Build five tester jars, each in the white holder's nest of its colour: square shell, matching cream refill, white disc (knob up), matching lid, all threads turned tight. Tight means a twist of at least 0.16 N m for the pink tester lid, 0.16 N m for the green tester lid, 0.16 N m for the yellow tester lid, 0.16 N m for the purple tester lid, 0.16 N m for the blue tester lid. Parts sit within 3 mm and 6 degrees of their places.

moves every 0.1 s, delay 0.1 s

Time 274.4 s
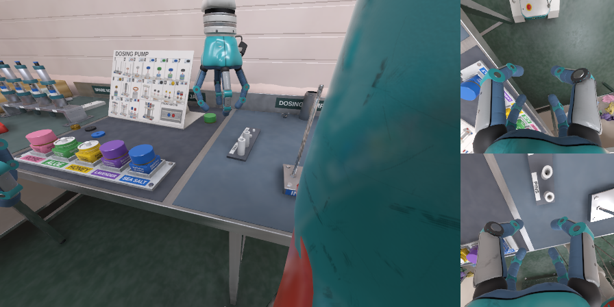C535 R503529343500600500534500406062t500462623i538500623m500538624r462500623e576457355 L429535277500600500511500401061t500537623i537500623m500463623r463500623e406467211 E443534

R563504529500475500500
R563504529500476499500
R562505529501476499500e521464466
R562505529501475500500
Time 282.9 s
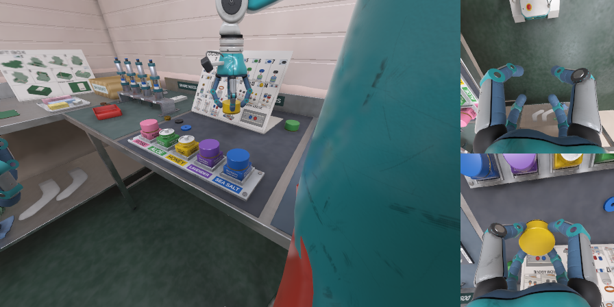C535 R501534365500600500486500599048t500469623i531500623m500531623r469500623e569457357 L429535277500600500511500401061t500537623i537500623m500463623r463500623e406467211 E443534

R467495484500460500500
R465500483500457500500
R466503483500456500500
R465506483500456500500
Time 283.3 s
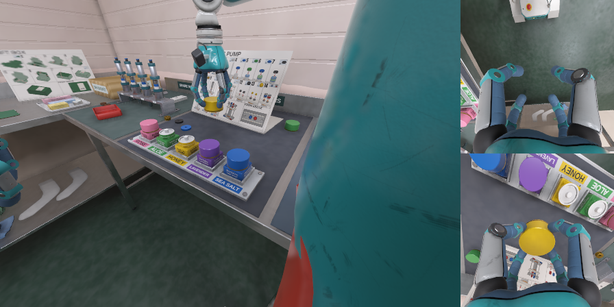C535 R486532358500600500429500570048t500469623i531500623m500531623r469500623e554463361 L429535277500600500511500401061t500537623i537500623m500463623r463500623e407467211 E443534

R465508484501457500500e464513503
R467514484500459500500e464513501
R472520486500464500500e468515499
R484522492500478500500
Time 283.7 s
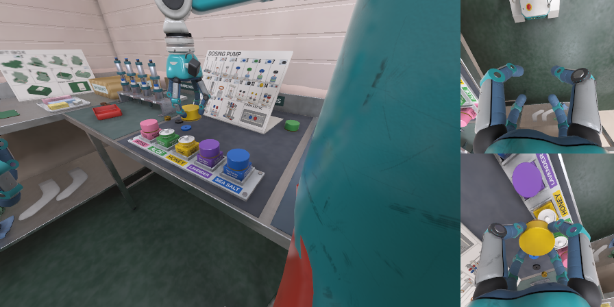C535 R471537351500600500401500516048t500469623i531500623m500531623r469500623e539469362 L429535277500600500511500401061t500537623i537500623m500463623r463500623e407467211 E443534

R495521497
R501513499500499501500
R501505499
hold
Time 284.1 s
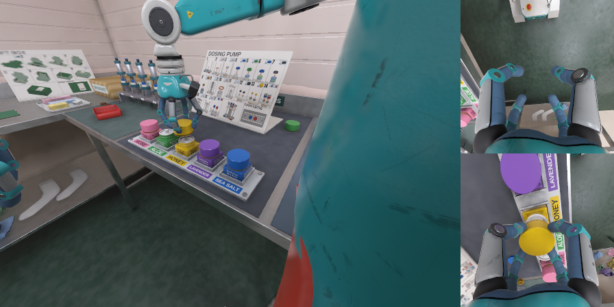C535 R468545350500600500400500502048t500469623i531500623m500531623r469500623e537473361 L429535277500600500511500401061t500537623i537500623m500463623r463500623e407467211 E443534

hold
Ri487499496m500486496r513499496
hold
hold
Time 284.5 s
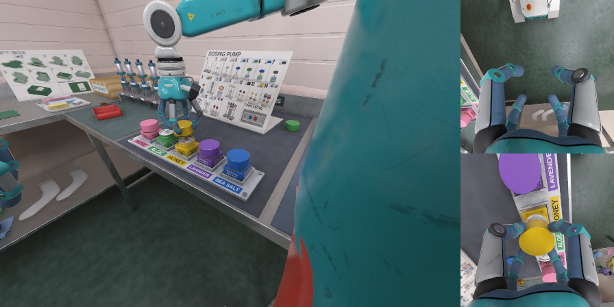C535 R468545350500600500400500503048t500469623i531500623m500531623r469500623e537473361 L429535277500600500511500401061t500537623i537500623m500463623r463500623e407467211 E443534

R503501498
R504503497
R504504497
R502505498
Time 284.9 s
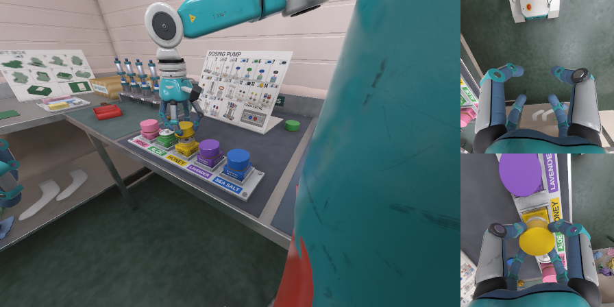C535 R469547349500600499400500503048t500469623i531500623m500531623r469500623e538473361 L429535277500600500511500401061t500537623i537500623m500463623r463500623e407467211 E443534

R501505499
R501506500
R501507500
R501509499
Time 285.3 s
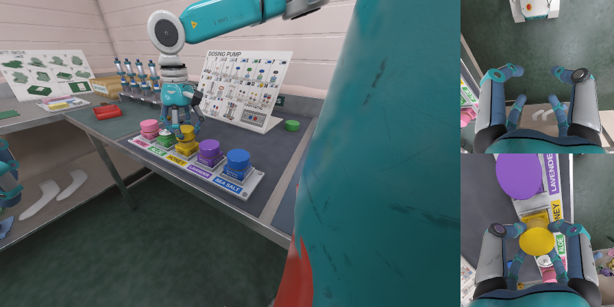C535 R469550349500600500400500503048t500469623i531500623m500531623r469500623e538475361 L429535277500600500511500401061t500537623i537500623m500463623r463500623e407467211 E443534

R501508499
R501506500
hold
hold
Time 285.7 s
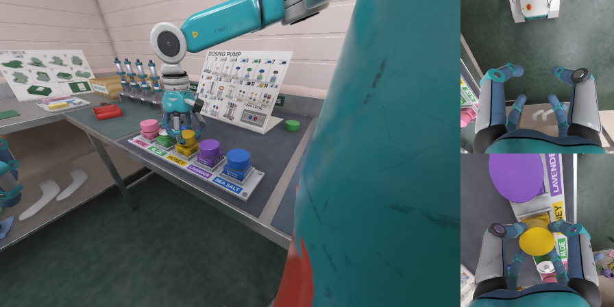C535 R469553349500600499400500503048t500469623i531500623m500531623r469500623e537477361 L429535277500600500511500401061t500537623i537500623m500463623r463500623e407467211 E443534

hold
R501500500500515500500
R501500500500532500500
R501500500500545500500
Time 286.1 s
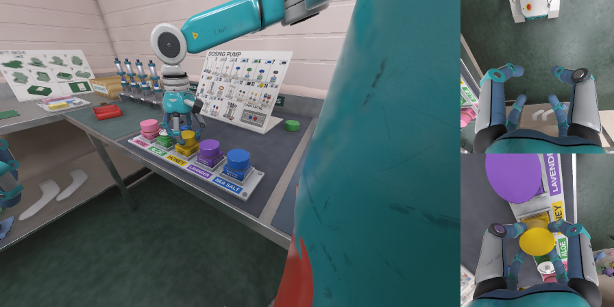C535 R469553349500600500402500518048t500469623i531500623m500531623r469500623e537477361 L429535277500600500511500401061t500537623i537500623m500463623r463500623e407467211 E443534

R501500500500553500500
R501500500500556500500
R501500500500557500500
R501500500500557500500e499501500
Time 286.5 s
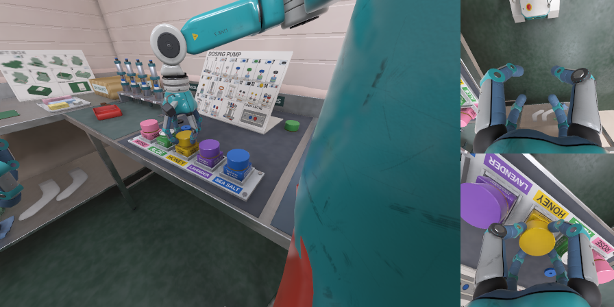C535 R469553349500600500441500581048t500469623i531500623m500531623r469500623e538479361 L429535277500600500511500401061t500537623i537500623m500463623r463500623e407467211 E443534

R501500500500558500500
R501500500500557500500
R501500499500556500500
R501500499500557501500
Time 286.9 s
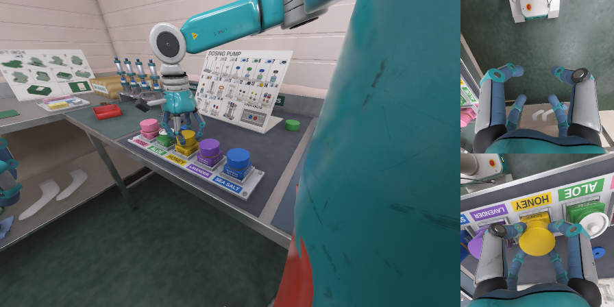C535 R469553349500600500522500598048t500469623i531500623m500531623r469500623e538479361 L429535277500600500511500401061t500537623i537500623m500463623r463500623e407467211 E443534

R501500499500557501500
R501500499500557500500
R501500499500557500500
R501500499500557500500e501500500
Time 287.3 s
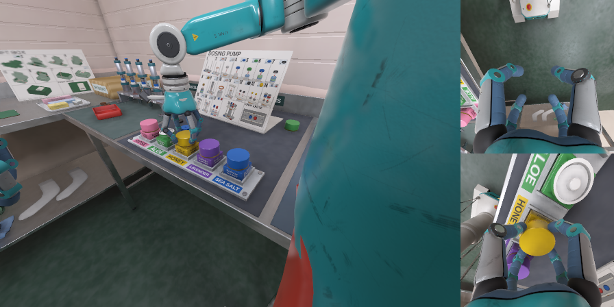C535 R469553349500600500581500558048t500469623i531500623m500531623r469500623e538480361 L429535277500600500511500401061t500537623i537500623m500463623r463500623e406467211 E443534

R501500499500557501500
R501500500500557501500
R501500499500557500500
R501500499500556500500
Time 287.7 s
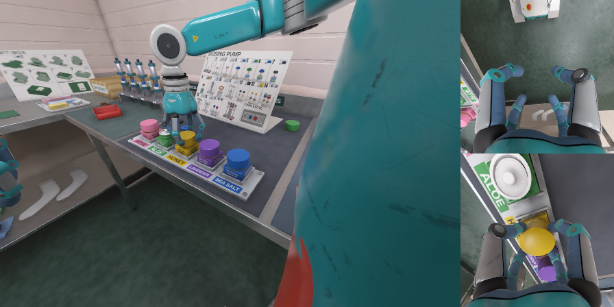C535 R469553349500600500595500468048t500469623i531500623m500531623r469500623e538482361 L429535277500600500511500401061t500537623i537500623m500463623r463500623e407467211 E443534

R501500500500556501500
R501500500500557501500
R501500499500557500500i487499496r513499496
R501500500500557500500i487499496r513499496
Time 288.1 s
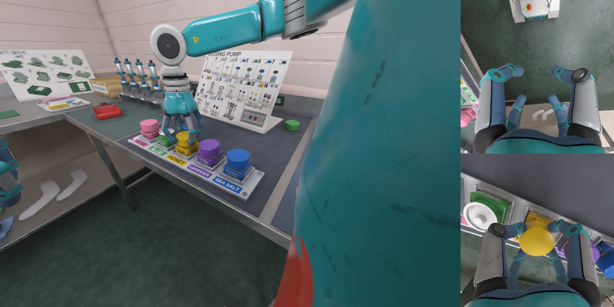C535 R469553349500600500549500413048t500469623i531500623m500531623r469500623e539483361 L429535277500600500511500401061t500537623i537500623m500463623r463500623e407467211 E443534

R501500500500557500500i487499496r513499496
R501500500500557501500i487499496r513499496e501501500
R501500500500557501500i487499496r513499496
R501500500500556500500i487499496r513499496
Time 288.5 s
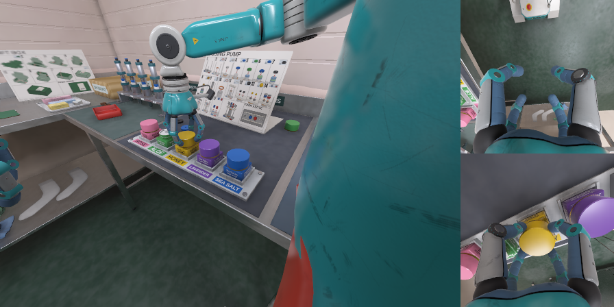C535 R469553349500600500458500409048t500469623i531500622m500531623r469500623e539485360 L429535277500600500511500401061t500537623i537500623m500463623r463500623e407467211 E443534

R501500500500553500500i487499496r513499496
R501500500500534500500i487499496r513499496
R501500500500513500500i487499496r513499496
Ri487499496r513499496
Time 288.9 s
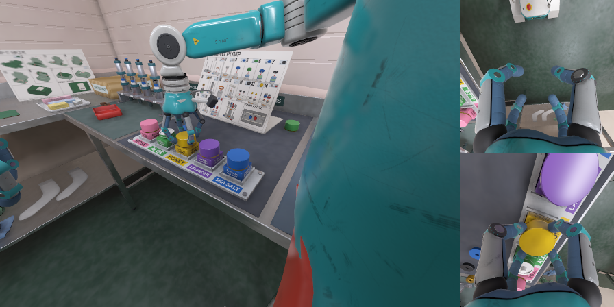C535 R469553349500600500414500449048t500469623i531500622m500531623r469500623e539487360 L429535277500600500511500401061t500537623i537500623m500463623r463500623e407467211 E443534

Ri487499496r513499496
Rt500508498i490499497m500489497r510499497
R501500500500499500500t500503499i497500499m500496499r503500499
R501500500500498500500t500499500i501500500m500501500r499500500
R501500500500497500500t500498500i502500500m500502500r498500500
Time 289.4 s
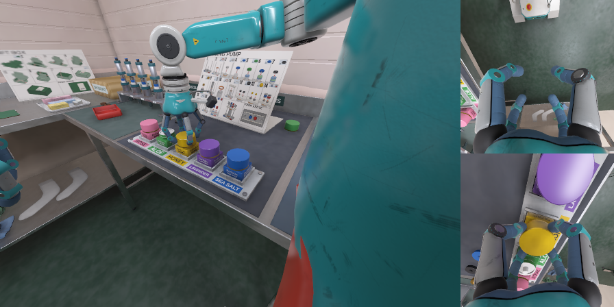C535 R469554349500600500414500450050t500468623i531500622m500532623r468500623e540487360 L429535277500600500511500401061t500537623i537500623m500463623r463500623e406467211 E443534

R501499500500495500500t500497500i503500500m500503500r497500500
R501499500500484500500t500496500i504500500m500504500r496500500
R501499499500470500500i503500500r498500500
R501498499501456500500m500503500r498500500
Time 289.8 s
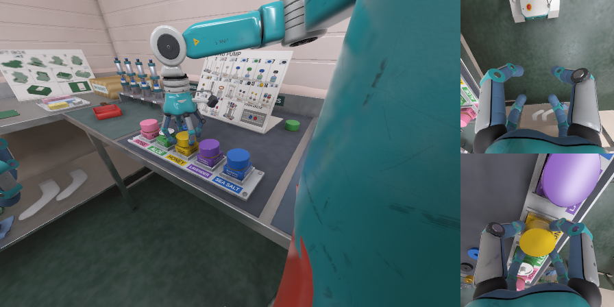C535 R469554349500600499424500436057t500465623i535500623m500535623r465500623e540486360 L429535277500600500511500401061t500537623i537500623m500463623r463500623e407467211 E443534

R500498500501447500500t500499500i501500500
R500498500500442500500
R500498500500441500500i501500500
R501498500500442500500
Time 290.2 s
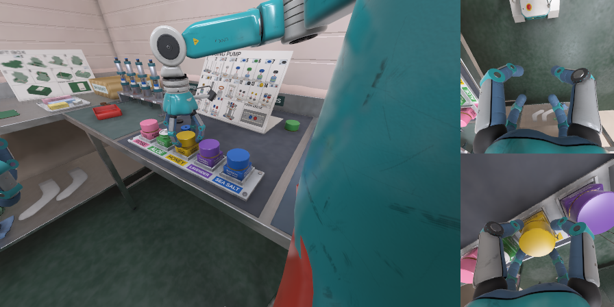C535 R469554349500600500492500400061t500463623i536500623m500537623r463500623e539485360 L429535277500600500511500401061t500537623i537500623m500463623r463500623e407467211 E443534

R501499499500442500500
R500499499500441500500
R500498499500441500500
R501498499501442500500e498492501
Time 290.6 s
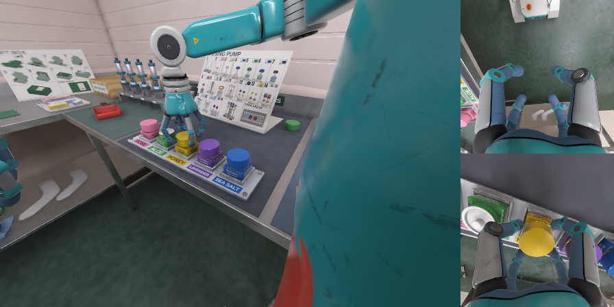C535 R469554349500600500570500429061t500463623i537500623m500537623r463500623e539483361 L429535277500600500511500401061t500537623i537500623m500463623r463500623e407467211 E443534

R501499499501442500500
R500498500500441500500
R500499500500445500500
R501499500500465500500
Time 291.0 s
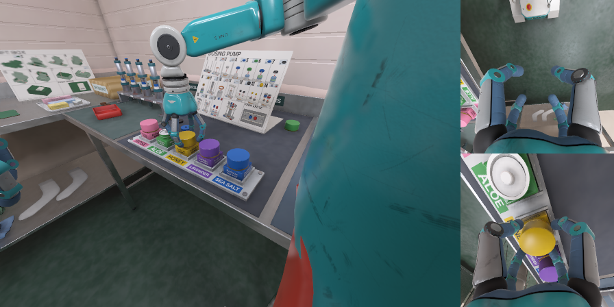C535 R469554349500600500600500507061t500463623i537500623m500537623r463500623e538481361 L429535277500600500511500401061t500537623i537500623m500463623r463500623e407467211 E443534

hold
R501498500500498500500
hold
hold
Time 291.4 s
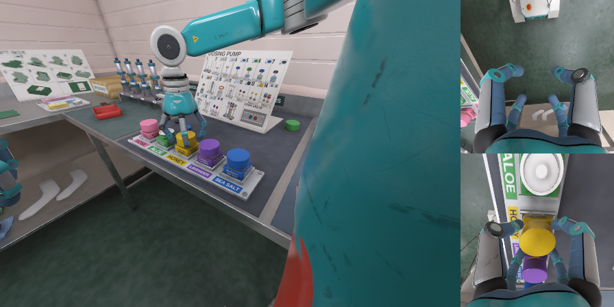C535 R469554349500600500596500528061t500463623i537500623m500537623r463500623e538481361 L429535277500600500511500401061t500537623i537500623m500463623r463500623e407467211 E443534

R501499499500501500500t500504500i497500501m500496500r504500501
R501499499500504500500t500505500i496500501m500495500
R501499499500516500500t500505500i495500500m500495500r505500500
R500498500500530500500t500505500i495500500m500495500r506500500
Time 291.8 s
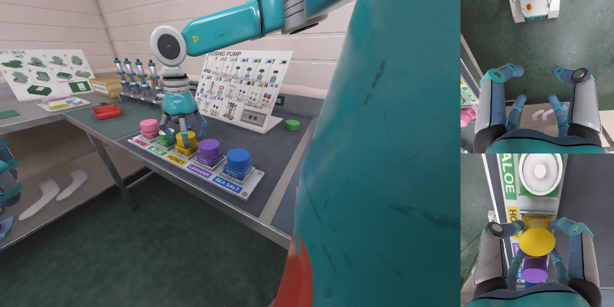C535 R469554349500600500597500522054t500467623i534500623m500534623r466500624e538481361 L429535277500600500511500401061t500537623i537500623m500463623r463500623e407467211 E443534

R501499500500543500500t500499500i495500500m500495500r506500500
R501499500500553500500t500501499i498500499m500498499r502500499
R501499500500556500500t500505499i493500498m500493498r507500498
R501500500500557500500t500510497i489500496m500489496r512500495
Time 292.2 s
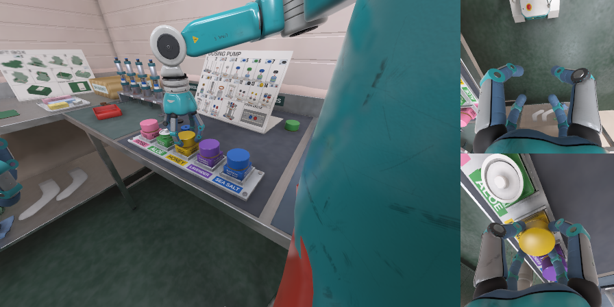C535 R469554349500600500590500457051t500467623i532500623m500532623r468500624e538483361 L429535277500600500511500401061t500537623i537500623m500463623r463500623e407467211 E443534

R501500499500557500500i488500496m500488496r513500495
R501499499500556500500r513500496
R501499499500557500500e500500500
R501499500500557500500
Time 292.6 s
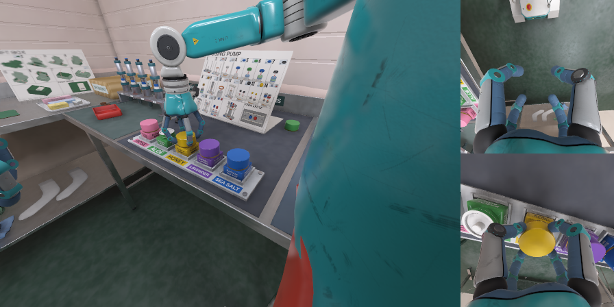C535 R469554349500600500529499404049t500469623i531500623m500531623r469500623e539484360 L429535277500600500511500401061t500537623i537500623m500463623r463500623e407467211 E443534

R501499500500557500500
R501499500500556500500
R502499500500550500500
R502499500500540500500
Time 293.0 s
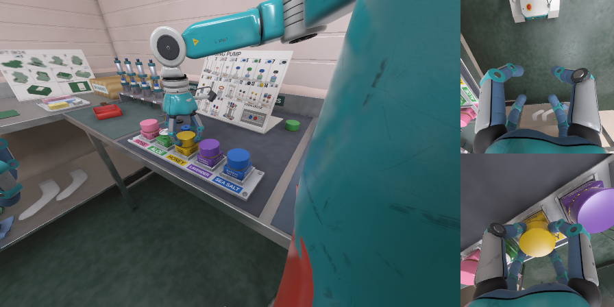C535 R469554349500600499458500409049t500469623i531500623m500531623r469500623e539485360 L429535277500600500511500401061t500537623i537500623m500463623r463500623e407467211 E443534

R501499500501524500500
R501499500
hold
hold
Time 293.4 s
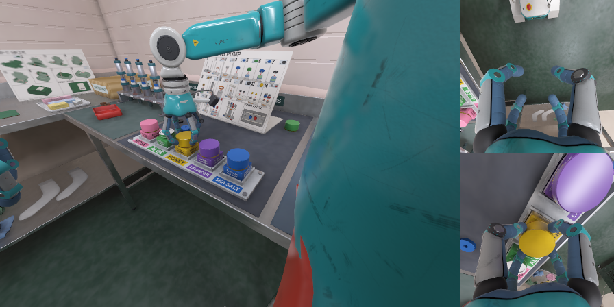C535 R469554349500600500428500431049t500469623i530500622m500531623r468500623e539486360 L429535277500600500511500401061t500537623i537500623m500463623r463500623e407467211 E443534

R501499500500502500500t500504499i495500499m500493498r507500498
R501499500500503500500t500501500i499500500m500499500r501500500
R501499500500503500500t500498500i501500500m500501500r499500500
R501498500t500497500i503500500m500502500r497500500
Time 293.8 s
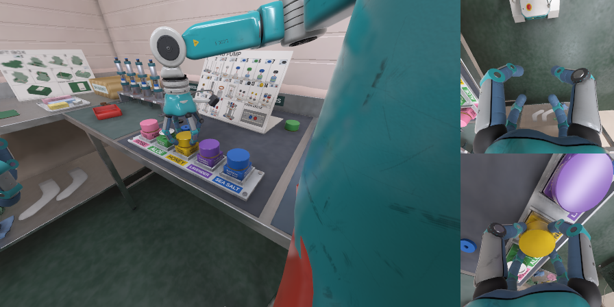C535 R469554349500600500427500432051t500469623i531500623m500533623r467500623e539486360 L429535277500600500511500401061t500537623i537500623m500463623r463500623e407467211 E443534

R501494500t500496500i504500500m500503500r496500500
R502488499500499500500t500496500i505500500m500504500r496500500
R508478497500500500500t500496500i504500500m500504500
R518472494500502501500i503500500r498500500
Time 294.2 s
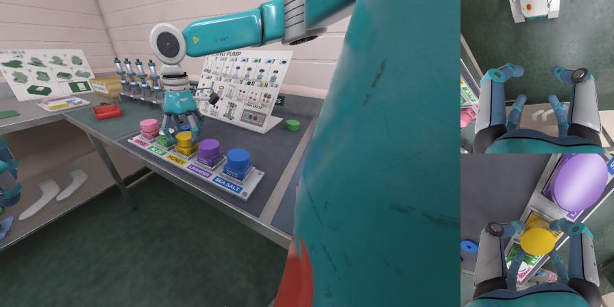C535 R470551349501600500427500432059t500464623i536500623m500536623r463500623e541484361 L429535277500600500511500401061t500537623i537500623m500463623r463500623e407467211 E443534

R537476490500506501500
R554484488500508500500
R563490489500510500500
R564493494500510500500
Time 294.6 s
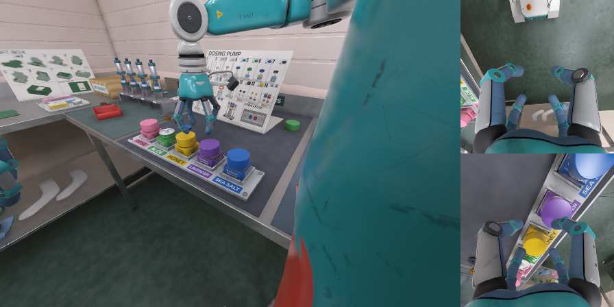C535 R487542345500600500421500439063t500462623i537500623m500538623r462500623e560474361 L429535277500600500511500401061t500537623i537500623m500463623r463500623e406467211 E443534

R563495504499510500500
R563496513499510499500
R562496519500510499500
R562496521500510500500
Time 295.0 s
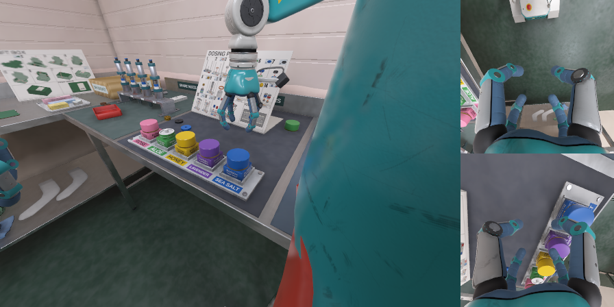C535 R514541348500600500412500452063t500462623i537500623m500539623r462500623e582453351 L429535277500600500511500401061t500537623i537500623m500463623r463500623e406467211 E443534

R561496522500510500500
R560496524500510500500e518459468
R554496531500510500500
R549496541500510500500
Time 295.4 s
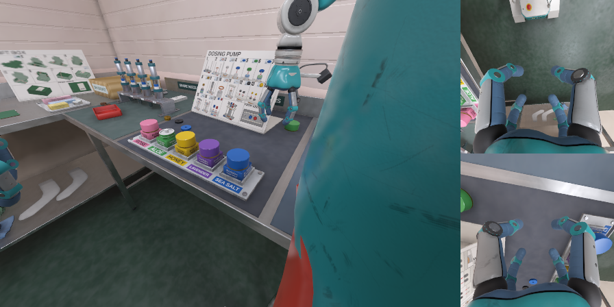C535 R540540358500600499406499467063t500462623i538500623m500539623r462500623e590436338 L429535277500600500511500401061t500537623i537500623m500463623r463500623e406467211 E443534

R543497548500510499500
R538497552500510499500
R534501554500510500500
R529505552500509500500
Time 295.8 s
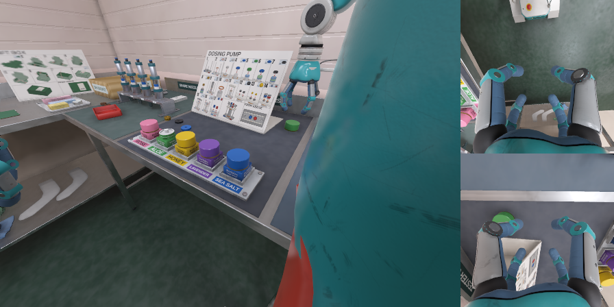C535 R558539379500600499402500481063t500462623i538500623m500539623r462500623e590437339 L429535277500600500511500401061t500537623i537500623m500463623r463500623e406467211 E443534

R521514540500507500500
R512521524501504500500
R506517510
R502509503
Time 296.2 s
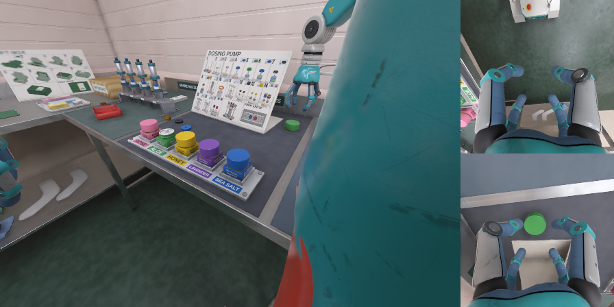C535 R565546394499600499400499490063t500462623i538500623m500539623r462500623e588445345 L429535277500600500511500401061t500537623i537500623m500463623r463500623e406467211 E443534

hold
hold
hold
R497511501
